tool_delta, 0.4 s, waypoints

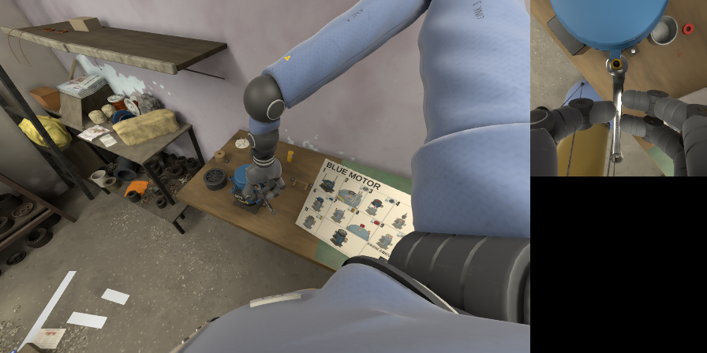R -6 537 370, -1 100 1, 91 0 42, 3, tips 0 -14 159, 15 12 161, -15 12 161. Base. Head -20 49. Camera 711, 0 76 65, 100 0 0

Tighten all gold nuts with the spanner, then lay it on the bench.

R499495500500500507497t500502498i500496498m500497499 B500500500 E500500
